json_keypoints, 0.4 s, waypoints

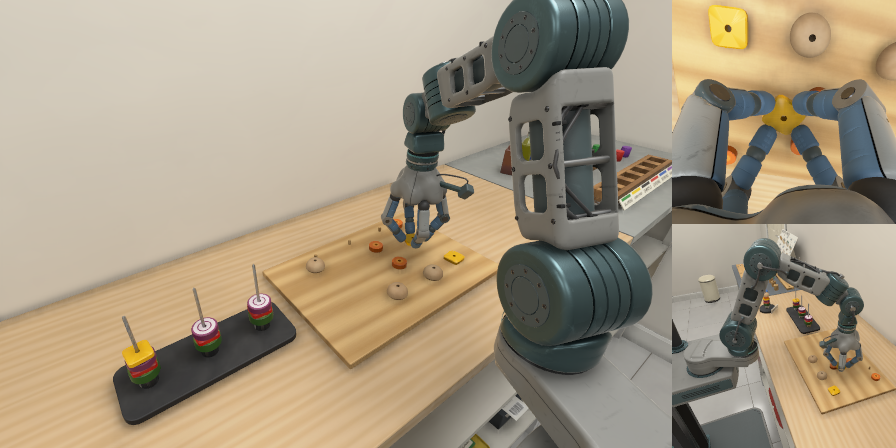R 551 -211 72, 0 0 -100, 57 82 0, 30, tips 0 -25 156, 24 0 156, 0 24 155, -24 0 156. Base. Camera 115 343 516, 67 -53 -52, -62 -78 -1
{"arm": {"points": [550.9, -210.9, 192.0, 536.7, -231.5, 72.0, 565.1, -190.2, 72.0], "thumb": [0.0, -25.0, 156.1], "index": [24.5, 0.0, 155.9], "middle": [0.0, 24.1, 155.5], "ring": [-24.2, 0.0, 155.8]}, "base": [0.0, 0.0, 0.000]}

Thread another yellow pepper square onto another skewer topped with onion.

{"arm": {"points": [556.1, -127.9, 227.3, 547.6, -143.5, 107.3, 565.3, -112.5, 107.3], "thumb": [0.0, -18.2, 153.5], "index": [12.8, 0.0, 151.3], "middle": [0.0, 13.3, 151.2], "ring": [-13.4, 0.0, 151.4]}}
